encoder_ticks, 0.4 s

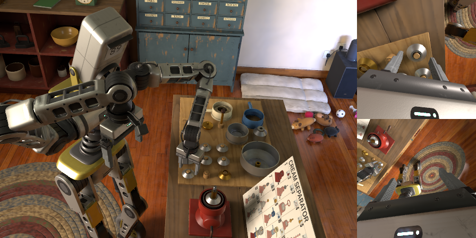R joints 158 35 -122 90 -38 105 -134, 354 -192 1330, 0 0 -100, 0 -100 0, 110. L joints 79 58 -116 123 -115 65 -13, 317 228 840, 0 0 -100, -100 -10 0, 67. Torso joints 465. Base. Camera 840 -676 2036, -41 63 -66, 82 57 4
3845,2451,663,3072,1610,3242,522,110,2951,2713,733,3443,735,2784,1897,67,465,0,0,2048

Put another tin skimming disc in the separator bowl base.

3845,2451,663,3073,1610,3242,522,110,2914,2693,725,3408,704,2754,1903,68,465,0,0,2048
